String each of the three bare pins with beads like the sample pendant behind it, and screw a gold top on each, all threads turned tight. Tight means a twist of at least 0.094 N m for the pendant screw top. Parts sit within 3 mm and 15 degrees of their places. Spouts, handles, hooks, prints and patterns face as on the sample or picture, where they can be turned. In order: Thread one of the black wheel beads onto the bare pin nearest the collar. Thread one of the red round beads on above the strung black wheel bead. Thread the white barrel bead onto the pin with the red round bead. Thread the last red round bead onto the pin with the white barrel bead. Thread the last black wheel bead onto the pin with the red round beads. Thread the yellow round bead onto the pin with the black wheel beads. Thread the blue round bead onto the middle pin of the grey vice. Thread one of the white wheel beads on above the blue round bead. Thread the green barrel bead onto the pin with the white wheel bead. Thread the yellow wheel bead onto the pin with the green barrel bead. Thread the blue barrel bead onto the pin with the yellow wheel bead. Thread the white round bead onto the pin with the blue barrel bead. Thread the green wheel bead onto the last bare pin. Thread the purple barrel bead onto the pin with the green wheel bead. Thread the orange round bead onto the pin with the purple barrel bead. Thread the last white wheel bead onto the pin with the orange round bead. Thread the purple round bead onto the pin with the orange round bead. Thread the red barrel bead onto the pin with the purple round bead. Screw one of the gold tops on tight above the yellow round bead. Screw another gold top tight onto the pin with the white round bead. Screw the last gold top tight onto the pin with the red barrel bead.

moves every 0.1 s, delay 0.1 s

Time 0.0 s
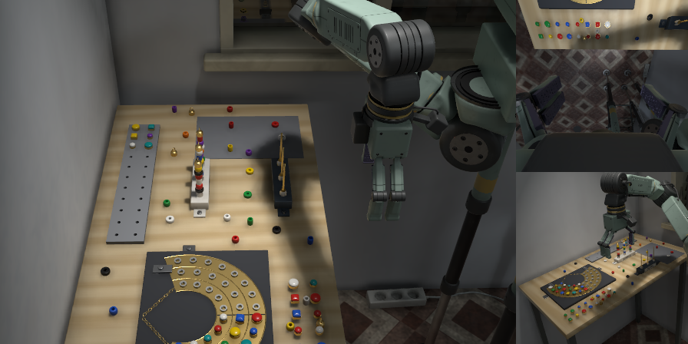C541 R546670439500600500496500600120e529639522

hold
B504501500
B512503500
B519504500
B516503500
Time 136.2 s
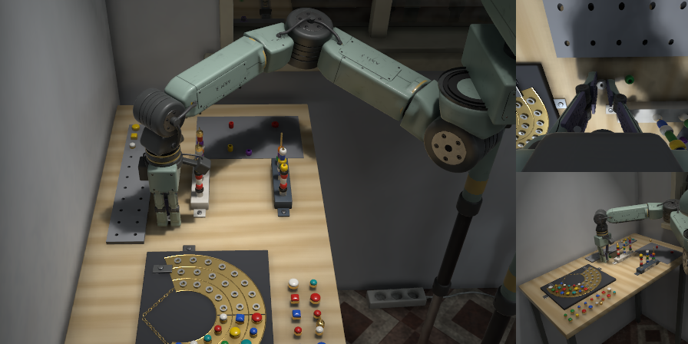C541 R458729484500600500498500600015e524665545

hold
R500492499
R500481499
R500465500
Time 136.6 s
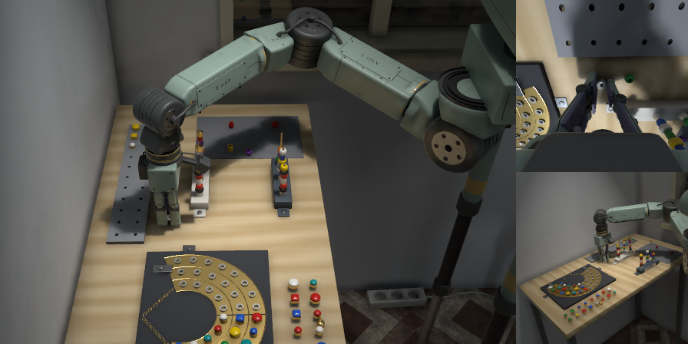C541 R458727483500600500498500600015e524664545

R500455501
R502454502
R505459506
R513460515500499500500
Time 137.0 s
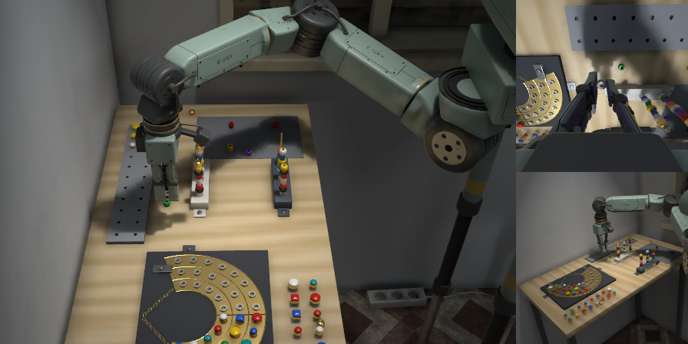C541 R458710484500600500498500600015e526657543

R522461523e524478517
R531465528
R537472530
R542481531
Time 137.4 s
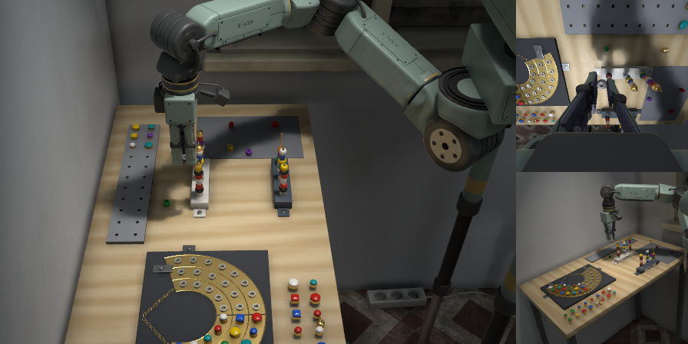C541 R468695494499600500497500600015e535649550

R545489530
R547496530
R547501530
R547507530500499499500e548505527
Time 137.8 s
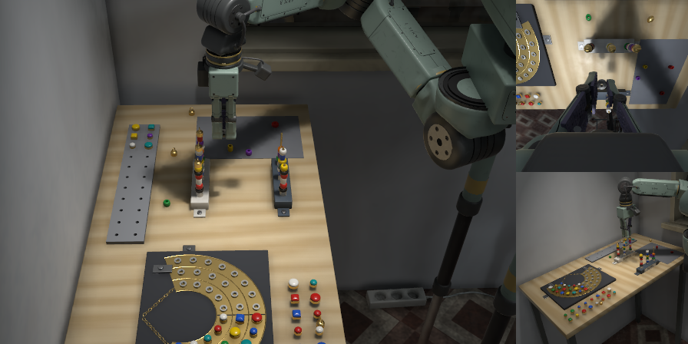C541 R487691506499600500497500600015e552646563

R547511529
R545515527
R540516525
R531515520
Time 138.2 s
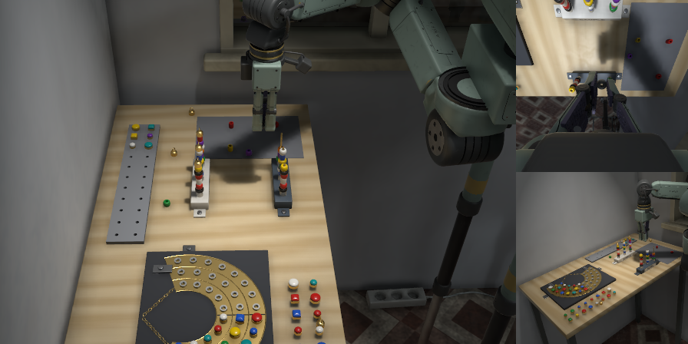C541 R506695518499600500496500600015e572650573

R522512514
R511509506
R504506503
hold
